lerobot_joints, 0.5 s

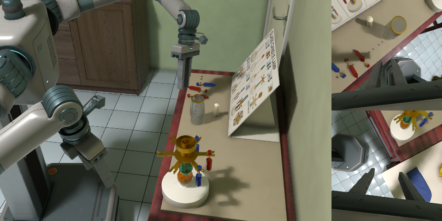R joints 116 95 -89 122 -73 102 -14, 387 -508 245, 14 15 -98, 71 -71 -1, 75. L joints 97 32 -100 96 108 -68 22, 616 76 111, -7 -33 -94, -59 -75 30, 27. Torso joints 642. Camera 592 -1168 988, -3 78 -63, 100 2 -2
{"right_j1.pos": 115.9, "right_j2.pos": 94.8, "right_j3.pos": -88.8, "right_j4.pos": 121.9, "right_j5.pos": -73.4, "right_j6.pos": 102.5, "right_j7.pos": -14.1, "right_grip.pos": 59, "left_j1.pos": 96.7, "left_j2.pos": 32.5, "left_j3.pos": -100.2, "left_j4.pos": 95.7, "left_j5.pos": 108.2, "left_j6.pos": -68.2, "left_j7.pos": 22.0, "left_grip.pos": 21, "t1.pos": 642.2}

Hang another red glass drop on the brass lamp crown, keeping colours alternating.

{"right_j1.pos": 116.0, "right_j2.pos": 94.8, "right_j3.pos": -88.7, "right_j4.pos": 121.9, "right_j5.pos": -73.4, "right_j6.pos": 102.6, "right_j7.pos": -14.1, "right_grip.pos": 59, "left_j1.pos": 98.0, "left_j2.pos": 24.9, "left_j3.pos": -109.9, "left_j4.pos": 76.2, "left_j5.pos": 107.5, "left_j6.pos": -84.5, "left_j7.pos": 24.9, "left_grip.pos": 21, "t1.pos": 641.6}
